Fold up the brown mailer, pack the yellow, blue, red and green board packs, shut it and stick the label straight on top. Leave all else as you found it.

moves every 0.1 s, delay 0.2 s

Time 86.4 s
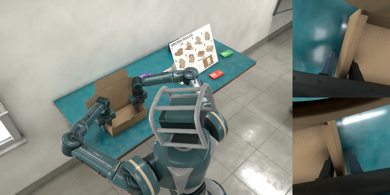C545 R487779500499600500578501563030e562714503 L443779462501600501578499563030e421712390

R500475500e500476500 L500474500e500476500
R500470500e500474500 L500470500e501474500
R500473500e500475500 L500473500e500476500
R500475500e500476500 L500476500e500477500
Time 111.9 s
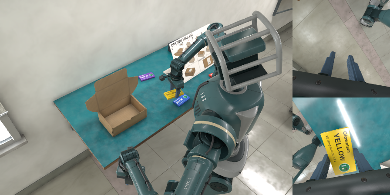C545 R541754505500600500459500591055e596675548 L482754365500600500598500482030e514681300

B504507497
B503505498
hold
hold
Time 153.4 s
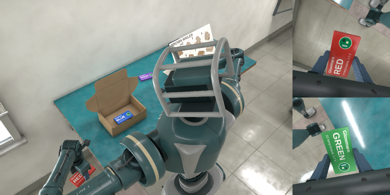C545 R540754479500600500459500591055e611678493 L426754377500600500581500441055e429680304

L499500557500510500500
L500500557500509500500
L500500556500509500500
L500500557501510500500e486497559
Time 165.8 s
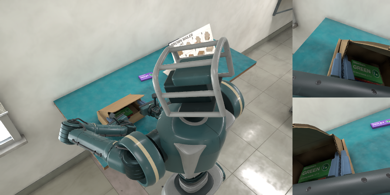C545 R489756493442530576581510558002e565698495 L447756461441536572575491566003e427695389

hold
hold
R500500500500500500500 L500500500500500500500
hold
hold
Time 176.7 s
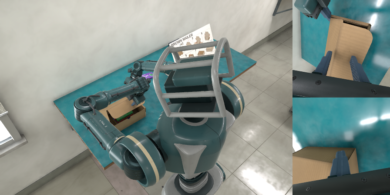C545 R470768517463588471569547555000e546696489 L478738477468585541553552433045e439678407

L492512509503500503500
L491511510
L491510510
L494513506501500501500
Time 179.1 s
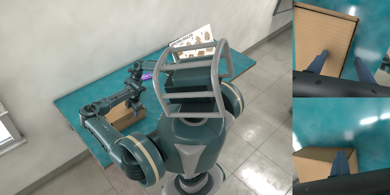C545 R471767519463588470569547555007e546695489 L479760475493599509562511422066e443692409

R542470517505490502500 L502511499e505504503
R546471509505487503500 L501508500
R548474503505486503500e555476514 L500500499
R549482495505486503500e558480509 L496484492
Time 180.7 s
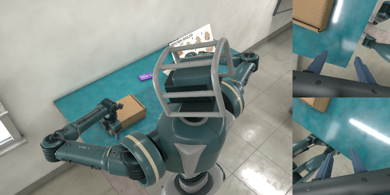C545 R551747503469592475507528596040e631679481 L453754427500600500573500432066e415686363

R547497479505488502500 L474500450500496499500
R530499486503492501500e521505472 L474500450499496500500
Re506505489 L474500451499496500500
L473500452499495500500
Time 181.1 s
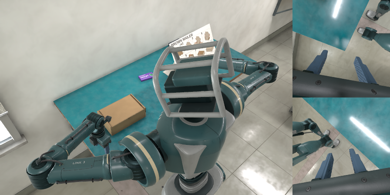C545 R569746495470593477491521597040e645681465 L442754406500600501577500436066e415684337

R499500501 L473500451500496500500
L473500450500497500500
L476500454
L485500471
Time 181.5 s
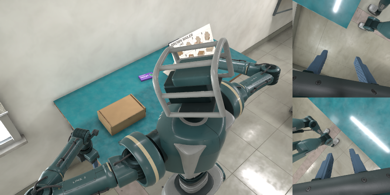C545 R569746495471593477490521597040e645682465 L431754385500600501581500441066e424682312

L494500489
hold
hold
hold
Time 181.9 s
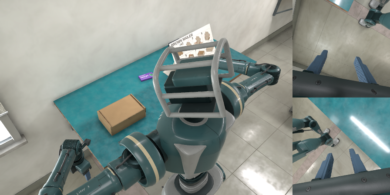C545 R569746495471593477491521597040e645682465 L427754377500600501581500441066e428681304

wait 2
B500498500
B500497501
B499495502
B499493503
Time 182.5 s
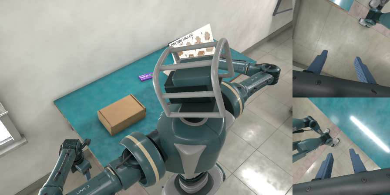C545 R569746496471593477491521597040e645682466 L427754378500600500581500441066e429681305

B498491503
B498490504
B498488504
B498486505
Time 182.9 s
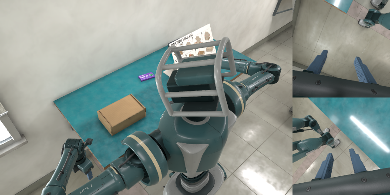C545 R570746497471593477490521597040e647682467 L429754378500600500581500442066e431681305

B498484505
B498483506
B498481507
B497480507
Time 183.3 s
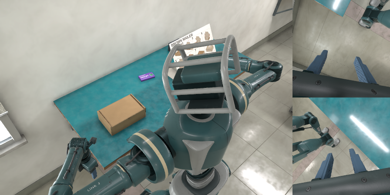C545 R574746501471593476488521597040e652682473 L435754380500600500582500443066e439681307

B497478508
B496477508
B496475509
B496474509
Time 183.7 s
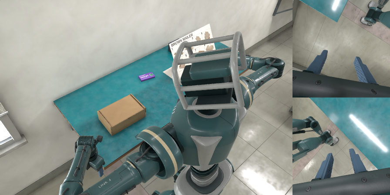C545 R579746506472593476486521597040e657682480 L442754382500600500583500445066e448681309

B497472510
B496471510
B496470511
B495468511
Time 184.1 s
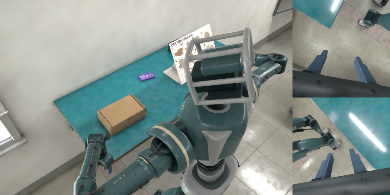C545 R585746513473593475484521596040e664682489 L452754385500600500585500447066e460681313

B496467512
B495466512
B495465512
B495464512
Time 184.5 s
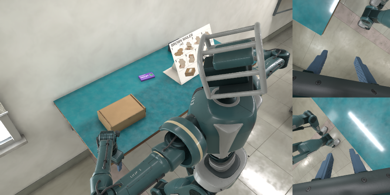C545 R592746521473593474480521596040e672682500 L463754389500600500587500450066e474681317

B495463513
B495463514
B495462514
B495461514
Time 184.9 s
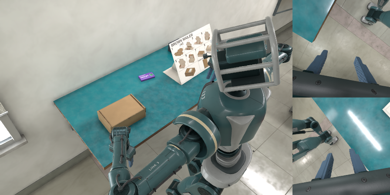C545 R600746531475593473477521595040e680682513 L476754394500600500588500453066e490681322

B494460514
B494459514
B494458514
B495458515
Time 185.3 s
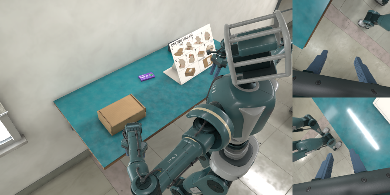C545 R607746541476593472473521594040e689682527 L489754400500600500590500457066e506681329

B495458515
B494458515
B494458515
B494457515
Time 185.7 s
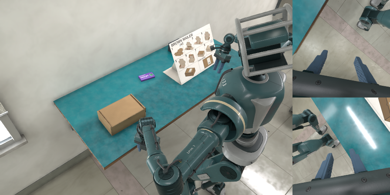C545 R614746552477593471469521593040e695682539 L502754406500600500592500460066e519681335

B494457515
B494457515
B494457515
B494457515
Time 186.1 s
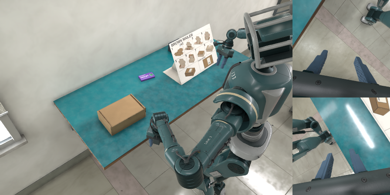C545 R623746566478593470465521591040e705682559 L518754414500600500594500465066e541681345

B495457515
B495458515
B494458515
B494459515
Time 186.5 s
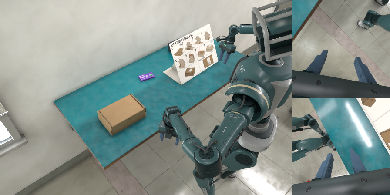C545 R630746578479593469461521590040e712682575 L531754423500600500595500469066e557681355

B494459515
B495460514
B495460514
B495461514
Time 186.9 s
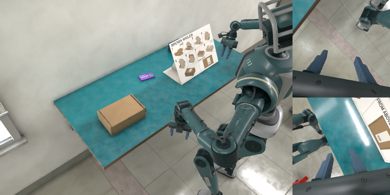C545 R636746591481593468457521588040e719682591 L544754431500600500596500473066e573681364

B494461514
B494462513
B495463513
B496464513
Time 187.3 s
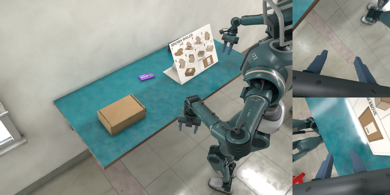C545 R641746602482593467454521586040e723682603 L555754438500600500597500477066e584681372

B496466512
B495467512
B495468511
B495468511
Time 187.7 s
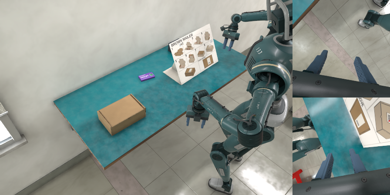C545 R646746614483593467451521584040e728682620 L566754448500600500598500481066e600681383

B496469511
B496471511
B496473510
B496474509
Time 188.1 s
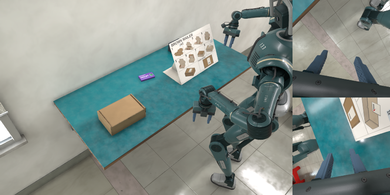C545 R649746624484593466448521583040e731682633 L576754455500600500599500484066e611681392

B497475508
B497477508
B497479508
B497480507
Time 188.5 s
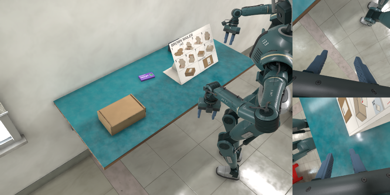C545 R652746633485593466446521581040e734682643 L583754462500600500599500486066e619681399

B497481506
B498483506
B498485506
B498487505
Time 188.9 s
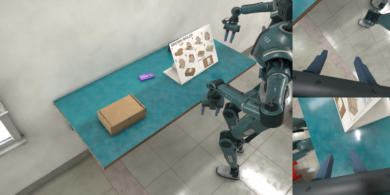C545 R654746639486593465444521580040e735682651 L588754467500600500599500488066e626681404

B498489504
B498490503
B499492503
B499493502
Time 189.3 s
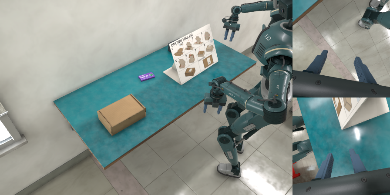C545 R655746643486593465443521579040e736682656 L592754470500600500599500490066e630681408

B500495502
B500497501
hold
hold
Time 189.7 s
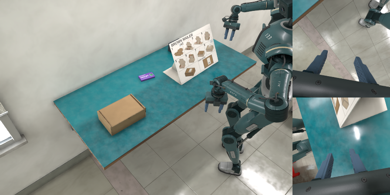C545 R656746645487593465442521579040e736682658 L593754472500600500600500490066e631681410

hold
hold
R490497517501499505500
R480493533502499511500
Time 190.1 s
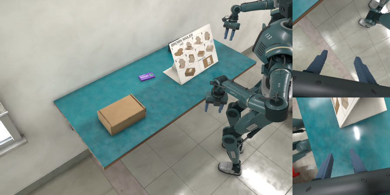C545 R655746645487593465442521579040e736682658 L593754472500600500600500490066e631681409

R475491541503498513500
R475491541503498513500
R473491539503498513500
R470492536503499514500
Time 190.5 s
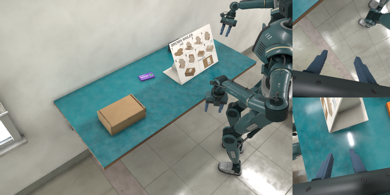C545 R646742660473591468438509578040e733681659 L593754472500600500600500490066e631681410

R464494530503499514500
R459495523503498513500
R455496515503498513500
R454498508503498513500
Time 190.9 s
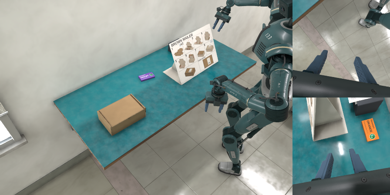C545 R632739673456585470436494576040e725680662 L593754472500600500600500490066e631681410

R453499502503499513500
R452500498503499514500e471499505
R451500497502499514500e470499504
R455500497502499513500e471501503
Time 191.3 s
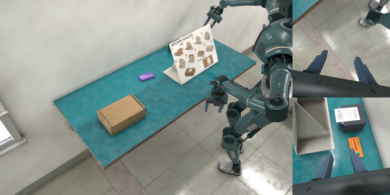C545 R612739675442576472437478574040e713679665 L593754472500600500600500490066e631680410

R471500497502499508500
hold
hold
hold
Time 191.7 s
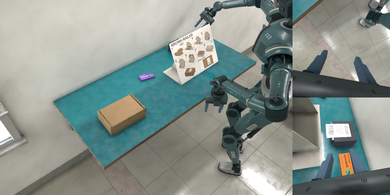C545 R600738674433570473439469573040e705680665 L593754472500600500600500490066e631681410

R497509495504497508500
R493517490509495516500
R493522487511494519500
R493520488510494519500
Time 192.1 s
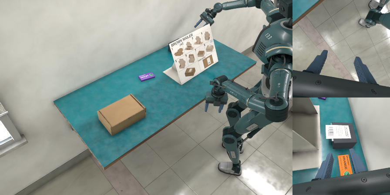C545 R599742672427564475440458568040e706682665 L593754472500600500600500490066e631681410

R494518490509495515500
R495514493508496512500
R495511493506496511500
R495511493506496511500
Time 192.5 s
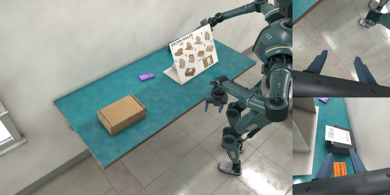C545 R596749668416550477447437557040e708689664 L593754472500600500600500490066e631680410

R495512491507496512500
R495513491507496512500
R494514491507496513500
R491514489509495516500
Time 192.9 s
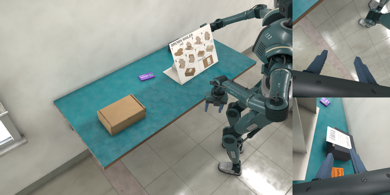C545 R594754665411538476455425548040e709702661 L593754472500600500600500490066e631681410

R488515485510495517500e497553475
R484515481508496514500e492550472
R483513481505498509500e489540474
R489506488e492521484
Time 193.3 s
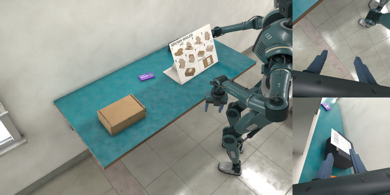C545 R589761659406521473470411535040e708722652 L593754472500600500600500490066e631681409

R496502496501500501500
hold
R500500500
R498500498
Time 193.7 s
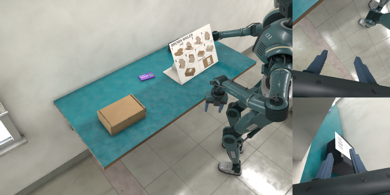C545 R586762656405519473473409533040e706728648 L593754472500600500600500490066e631680410

R492500493
R486500488e491509493
R483499486e489511491
R485499488e490509492
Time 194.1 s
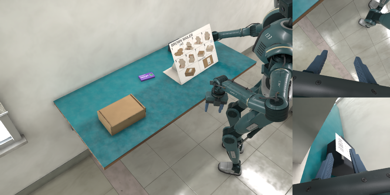C545 R583762653406519473473409532040e704729647 L593754472500600500600500490066e631680410

R491496494e494504496
R497496499e499502499
hold
hold
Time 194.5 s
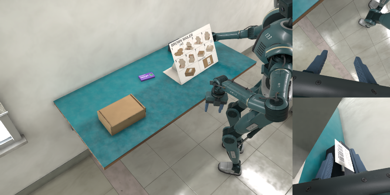C545 R579761650405518473473409532040e701732645 L593754472500600500600500490066e631681410

hold
R500500500500500500460
hold
hold
hold
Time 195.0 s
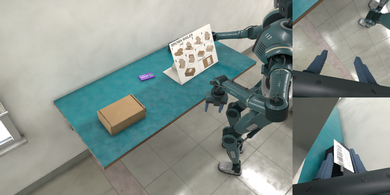C545 R579761650405519473473409533030e701732645 L593754472500600500600500490066e631681409

hold
hold
hold
hold
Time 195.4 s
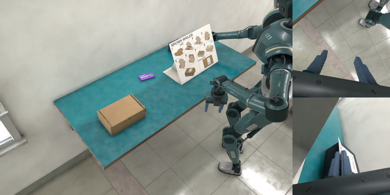C545 R579761650405518473473409533000e701732645 L593754472500600500600500490066e631681409

R500499500
R499493501498500498500e500496503
R499487502496500496500e500493505
R498484503495500496500e499492507
R496482505495500496500e497489509
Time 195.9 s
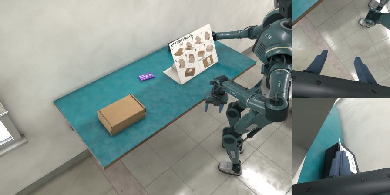C545 R579759651406520473471410534000e701730646 L593754472500600500600500490066e631680410

R492474510493500494500
R487466515492500493500
R485463518491500492500
R485463518491500492500
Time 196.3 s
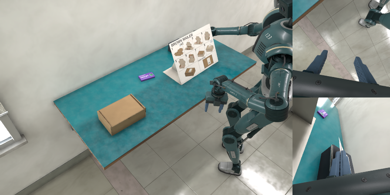C545 R576750654407524471465416542000e698723651 L593754472500600500600500490066e631680410

R486463518491500492500
R489461516492500493500
R496455515496500497500e494474511
R504449513500500500500
